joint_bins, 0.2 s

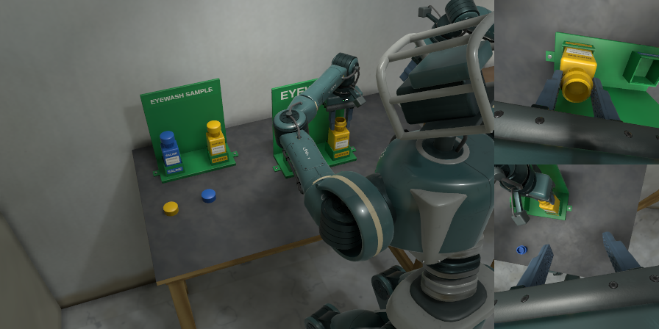R joints 126 66 -72 127 -67 106 60, 326 -241 350, 41 6 -91, 13 -99 -1, 73. L joints 91 -12 -82 58 -93 97 -129, 471 -124 132, -1 0 -100, 32 95 0, 41. Torso joints 323. Base. Camera -393 670 997, 66 -35 -66, -51 -86 -6

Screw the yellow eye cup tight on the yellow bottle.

128 128 128 128 128 128 128 168 129 128 127 128 129 127 50 81 128 128 128 128
